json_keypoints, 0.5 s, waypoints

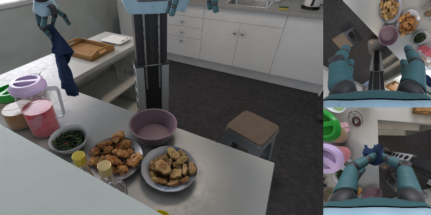R 120 -460 407, -36 -2 -93, -67 70 24, 0, tips 19 -6 130, 19 10 130, -19 69 130, -19 -37 131. L 495 -5 535, 0 0 -100, 0 -100 0, 112, tips 19 66 131, 19 -66 131, -19 -66 131, -19 66 131. Camera 1120 -270 678, -77 21 -60, 27 96 -1
{"right": {"points": [162.9, -458.1, 519.0, 126.6, -467.5, 404.6, 113.2, -453.4, 409.4], "thumb": [18.8, -6.1, 129.7], "index": [18.6, 10.0, 129.7], "middle": [-18.6, 68.7, 129.9], "ring": [-18.6, -37.0, 130.8]}, "left": {"points": [495.3, -5.2, 654.6, 495.0, -70.9, 534.5, 494.9, 60.8, 534.7], "thumb": [18.6, 66.1, 131.0], "index": [18.6, -66.1, 131.0], "middle": [-18.6, -66.1, 131.0], "ring": [-18.6, 66.1, 131.0]}}

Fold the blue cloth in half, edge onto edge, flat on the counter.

{"right": {"points": [135.9, -476.1, 517.7, 97.8, -491.2, 404.5, 86.1, -475.4, 408.1], "thumb": [18.9, -0.5, 126.8], "index": [18.6, -2.1, 124.3], "middle": [-18.6, 68.0, 129.9], "ring": [-18.6, -37.3, 130.8]}, "left": {"points": [494.6, -5.3, 655.0, 494.6, -71.0, 535.0, 494.4, 60.7, 535.1]}}
